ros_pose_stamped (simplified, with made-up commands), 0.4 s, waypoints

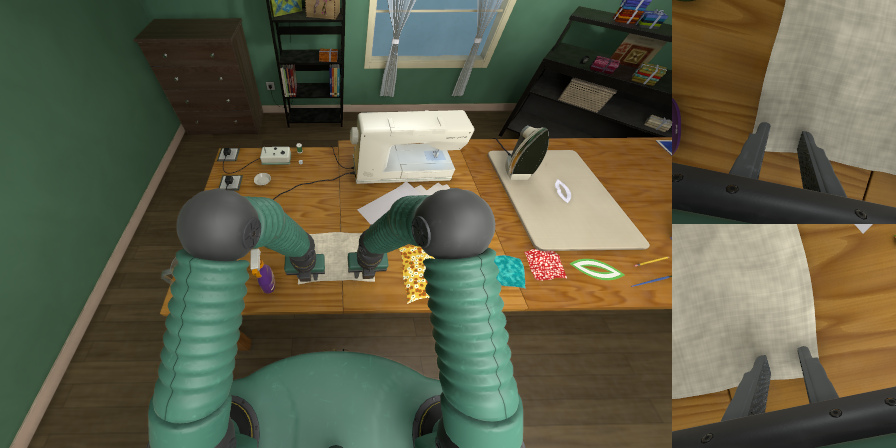R 471 -90 780, 14 0 -99, 4 -100 0, 33. L 463 89 780, 14 1 -99, 3 -100 -1, 33. Base. Head 0 55. Camera 106 0 1588, 57 0 -82, 0 -100 0
right_pose: {position: {x: 0.4710, y: -0.0901, z: 0.7798}, orientation: {x: -0.997, y: -0.018, z: -0.069, w: 0.001}}
right_gripper: {position: 0.0332}
left_pose: {position: {x: 0.4628, y: 0.0886, z: 0.7803}, orientation: {x: -0.997, y: -0.017, z: -0.070, w: 0.004}}
left_gripper: {position: 0.0334}
base: {forward: 0.0000, left: 0.0000, turn_left: 0.000}
head: {pan: -0.001, tilt: 0.959}

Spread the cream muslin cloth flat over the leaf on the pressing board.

right_pose: {position: {x: 0.4718, y: -0.0896, z: 0.7779}, orientation: {x: -0.997, y: -0.018, z: -0.069, w: 0.003}}
left_pose: {position: {x: 0.4630, y: 0.0890, z: 0.7770}, orientation: {x: -0.997, y: -0.017, z: -0.070, w: 0.004}}
base: {forward: 0.0000, left: -0.0002, turn_left: 0.000}
